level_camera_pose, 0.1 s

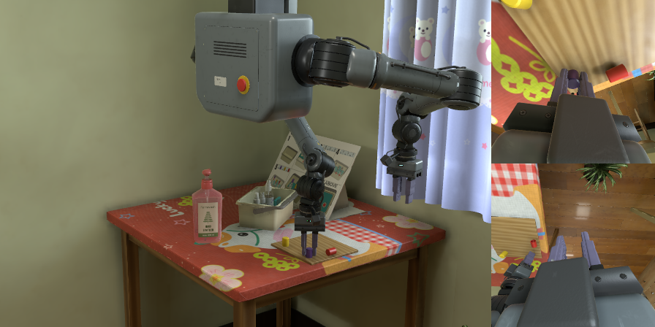R 479 602 1987, 0 100 0, 76 0 -65, 29. L 201 786 2018, 0 100 0, 100 0 -8, 21. Base. Camera 815, 0 24 97, 100 0 0
R620651747500600500576500435029 L550697754500600500600500492021 B500500500

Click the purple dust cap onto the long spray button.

L550696754500600500600500492000
